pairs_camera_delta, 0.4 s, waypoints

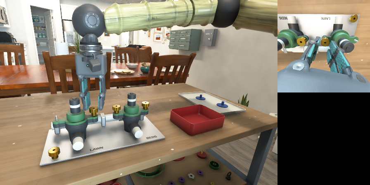R -140 30 489, -4 95 31, -99 0 -10, 31. Camera 1105, 4 -95 -31

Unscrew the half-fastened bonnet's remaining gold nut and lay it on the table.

position x=+11 y=+1 z=-3 rotation rx=-1.7 ry=+45.8 rz=+14.9
